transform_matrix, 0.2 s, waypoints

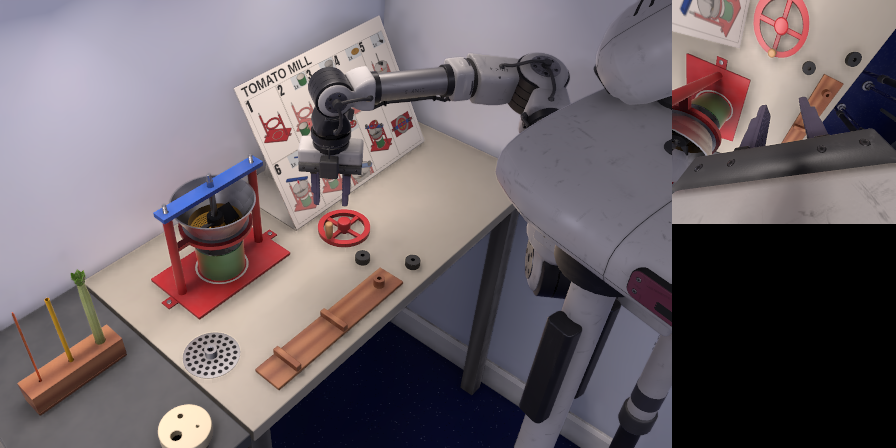R 672 118 987, 1 0 -100, -63 -77 -1, 42. Base. Camera -165 674 1802, 62 -42 -66, -56 -83 0
matrix: 0.775 -0.632 0.005 0.672 -0.632 -0.775 0.003 0.118 0.003 -0.005 -1.000 0.987; gripper: 0.042
base: 0.000 0.000 0.000

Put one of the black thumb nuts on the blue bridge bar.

matrix: 0.859 -0.512 0.000 0.653 -0.512 -0.859 -0.005 0.085 0.003 0.004 -1.000 0.949
